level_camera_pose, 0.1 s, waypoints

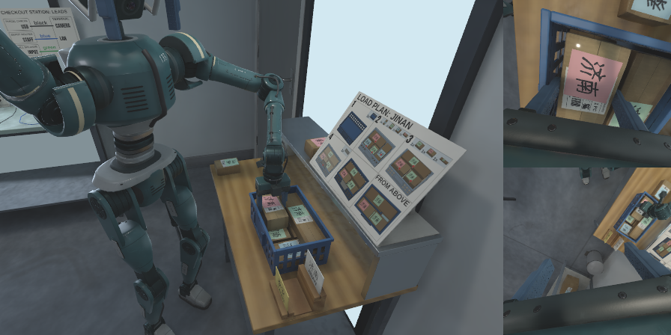R -164 54 492, 0 100 0, 51 0 86, 110. L 73 664 780, 1 100 1, 97 -1 25, 78. Base. Camera 775, 0 54 84, 100 0 0
R459513373500600500551500586110 L518666445501600501597499525078 B500500500

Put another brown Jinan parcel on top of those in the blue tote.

R459514373 L518666445501600501597499525064 B500500499
